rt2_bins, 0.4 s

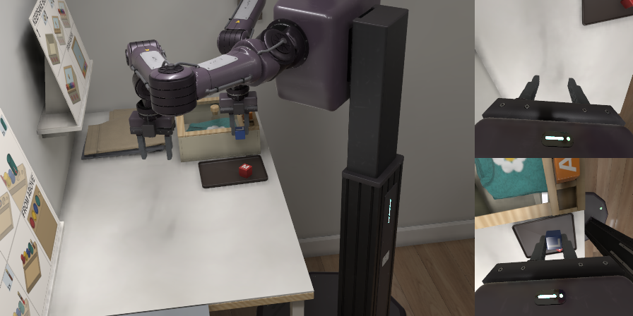R 314 30 120, 0 0 -100, -81 -59 0, 29. L 352 360 197, 0 0 -100, -88 -47 0, 58. Base. Camera -719 1446 1096, 51 -69 -52, -82 -57 -5

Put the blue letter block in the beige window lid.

0 141 107 152 128 128 134 255 128 128 128 128 128 128 120 128 128 128
